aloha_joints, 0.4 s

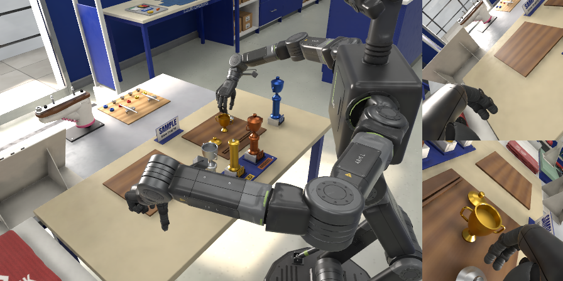R joints 62 64 -85 48 139 -65 -96, 463 -500 68, 3 6 -100, 50 86 7, 31, tips 15 24 124, 24 70 125, 6 70 125, -10 41 66, -22 39 59. L joints 101 67 -97 78 116 -64 -40, 519 396 296, 0 1 -100, -70 71 1, 65, tips 15 -7 124, 24 -87 126, 6 -87 125, -10 -40 66, -21 -39 60. Torso joints 386. Base. Camera 259 957 926, 16 -80 -58, -99 -16 -6
[1.762, 1.169, -1.698, 1.361, 2.018, -1.111, -0.689, 0.68, 0.015, -0.007, 0.124, 0.024, -0.087, 0.126, 0.006, -0.087, 0.125, -0.010, -0.040, 0.066, -0.021, -0.039, 0.060, 1.082, 1.113, -1.476, 0.841, 2.433, -1.128, -1.683, 0.32, 0.015, 0.024, 0.124, 0.024, 0.070, 0.125, 0.006, 0.070, 0.125, -0.010, 0.041, 0.066, -0.022, 0.039, 0.059, 0.386, 0.000, 0.000, 0.000]

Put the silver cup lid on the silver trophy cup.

[1.760, 1.170, -1.699, 1.361, 2.018, -1.109, -0.690, 0.68, 0.015, -0.007, 0.124, 0.024, -0.087, 0.125, 0.006, -0.087, 0.125, -0.010, -0.040, 0.065, -0.021, -0.039, 0.059, 1.047, 1.057, -1.499, 0.751, 2.487, -1.122, -1.753, 0.21, 0.015, 0.030, 0.123, 0.024, 0.066, 0.125, 0.006, 0.065, 0.125, -0.010, 0.041, 0.066, -0.022, 0.039, 0.059, 0.387, 0.000, 0.000, 0.000]
